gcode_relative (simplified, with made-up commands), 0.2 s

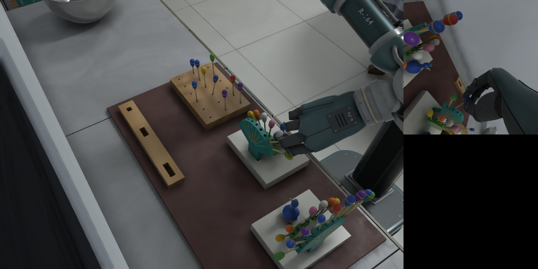R 554 43 1052, 7 -60 -80, 100 4 6, 2, tips 15 40 124, 24 58 126, 6 55 124, -10 43 56, -22 42 51. Base. Camera 905 301 1585, -32 -52 -79, -85 53 0

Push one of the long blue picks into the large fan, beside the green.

G91 G1 X-0.3 Y-0.9 Z-0.7 A0.1 B0.1 C0.1 S0.3
